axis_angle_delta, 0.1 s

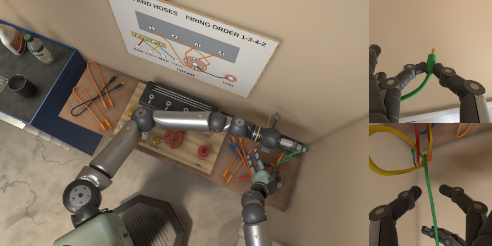R 728 -13 249, 73 19 -65, -26 96 -1, 26, tips 0 -23 145, 23 103 129, 0 21 147, -23 103 129. L 806 2 401, 62 -78 9, -24 -8 97, 5, tips 0 11 143, 23 -78 145, 0 -11 146, -23 -78 145. Base. Camera 361 48 1309, 14 26 -96, 87 -50 0

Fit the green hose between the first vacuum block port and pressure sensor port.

right position: 3.0 0.5 -0.5; rotation: 0.14 -0.07 0.99 2.6; gripper: 2.6; thumb: 0.0 0.0 0.0; index: 0.0 0.1 0.0; middle: 0.0 0.1 -0.1; ring: 0.0 0.0 0.0
left position: 0.0 0.0 0.0; gripper: 0.0; thumb: 0.0 -3.5 -2.3; index: 0.0 0.0 0.0; middle: 0.0 5.4 -5.7; ring: 0.0 0.0 0.0
base: 0.0 0.0 0.0
